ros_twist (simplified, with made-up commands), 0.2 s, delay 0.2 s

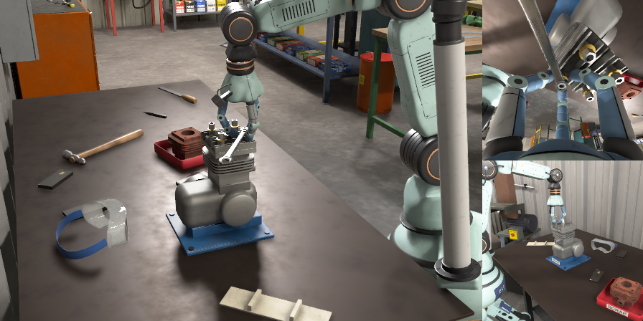R 375 146 258, 0 -14 -99, 73 -68 9, 27, tips 0 -22 147, 19 11 147, -18 10 146. Base. Camera -22 1242 711, 32 -86 -41, -94 -34 0

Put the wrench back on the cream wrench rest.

twist: {linear: {x: -0.003, y: -0.001, z: 0.073}, angular: {x: 0.00, y: 0.00, z: 0.00}}
gripper: {position: 0.028}
thumb: {thumb_x: 0.000, thumb_y: 0.000, thumb_z: 0.000}
index: {index_x: 0.000, index_y: 0.000, index_z: 0.000}
middle: {middle_x: 0.000, middle_y: 0.000, middle_z: 0.000}
cmd_vel: {linear: {x: 0.000, y: 0.000}, angular: {z: 0.00}}
